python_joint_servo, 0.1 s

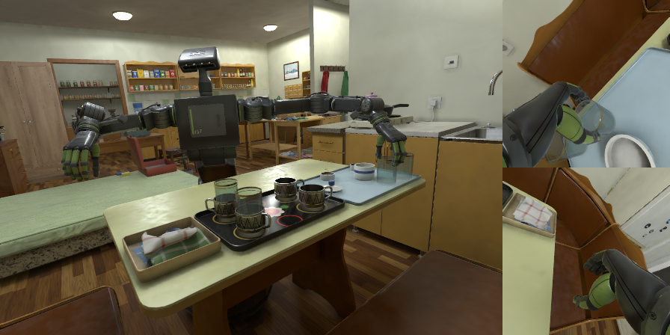R joints 70 69 -60 110 61 -66 37, 529 -323 155, 14 0 -99, 99 8 14, 60, tips 15 10 125, 21 84 125, 4 85 126, -12 84 122, -28 87 109. L joints 59 92 -63 70 96 -50 -5, 419 677 90, -1 -1 -100, -96 -29 1, 60, tips 15 -3 125, 24 -77 125, 7 -78 125, -10 -40 59, -21 -40 54. Torso joints 288. Base. Camera 1335 141 328, -97 4 -23, 5 100 -7
right.servo_j([1.223, 1.207, -1.039, 1.922, 1.065, -1.158, 0.638])
right.gripper.move(0.060)
right.move_thumb(0.015, 0.010, 0.125)
right.move_index(0.021, 0.084, 0.125)
right.move_middle(0.004, 0.085, 0.126)
right.move_ring(-0.012, 0.084, 0.122)
right.move_little(-0.028, 0.087, 0.109)
left.servo_j([1.035, 1.603, -1.107, 1.230, 1.669, -0.876, -0.093])
left.gripper.move(0.060)
left.move_thumb(0.015, -0.003, 0.125)
left.move_index(0.024, -0.077, 0.125)
left.move_middle(0.007, -0.078, 0.125)
left.move_ring(-0.010, -0.040, 0.059)
left.move_little(-0.021, -0.040, 0.054)
torso.move(0.288)
base.move(0.000, 0.000, 0.000)

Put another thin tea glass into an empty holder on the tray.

right.move_thumb(0.015, 0.009, 0.125)
left.servo_j([1.037, 1.604, -1.105, 1.231, 1.668, -0.879, -0.093])
left.gripper.move(0.045)
left.move_thumb(0.016, -0.027, 0.124)
left.move_index(0.022, -0.062, 0.123)
left.move_middle(0.006, -0.069, 0.123)
left.move_ring(-0.010, -0.041, 0.057)
left.move_little(-0.021, -0.041, 0.052)
